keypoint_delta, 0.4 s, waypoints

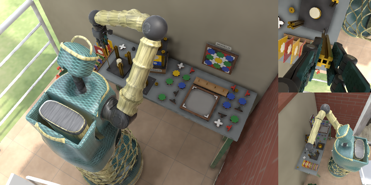R -322 1374 1160, 0 100 0, -53 0 -85, 19. Base. Camera 1678, -5 87 49, 100 6 0

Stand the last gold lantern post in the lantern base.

R500599499495499493507499511
